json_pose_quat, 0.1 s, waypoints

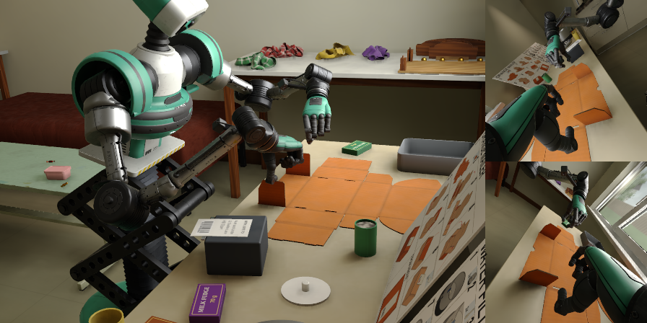R 487 -115 830, 5 21 -98, 22 95 22, 31, tips 16 15 107, 16 79 107, 6 43 75, -10 40 66, -21 39 60. L 485 120 832, 5 -22 -97, -22 95 -23, 30, tips 16 -16 107, 16 -79 107, 6 -43 75, -10 -40 66, -21 -39 60. Base. Camera 911 -1264 1311, -39 85 -34, 92 40 -6
{"right": {"position": [0.487, -0.115, 0.830], "rotation": [0.014, 0.114, 0.987, 0.110], "gripper": 0.031, "thumb": [0.016, 0.015, 0.107], "index": [0.016, 0.079, 0.107], "middle": [0.006, 0.043, 0.075], "ring": [-0.010, 0.040, 0.066], "little": [-0.021, 0.039, 0.060]}, "left": {"position": [0.485, 0.120, 0.832], "rotation": [0.011, -0.113, 0.987, -0.115], "gripper": 0.030, "thumb": [0.016, -0.016, 0.107], "index": [0.016, -0.079, 0.107], "middle": [0.006, -0.043, 0.075], "ring": [-0.010, -0.040, 0.066], "little": [-0.021, -0.039, 0.060]}, "base": [0.000, 0.000, 0.000]}

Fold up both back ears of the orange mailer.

{"right": {"position": [0.517, -0.125, 0.835], "rotation": [0.013, 0.120, 0.986, 0.114], "gripper": 0.032, "middle": [0.006, 0.043, 0.074], "ring": [-0.010, 0.040, 0.065], "little": [-0.021, 0.039, 0.059]}, "left": {"position": [0.511, 0.129, 0.836], "rotation": [0.010, -0.118, 0.985, -0.121], "gripper": 0.031, "middle": [0.006, -0.044, 0.074]}}
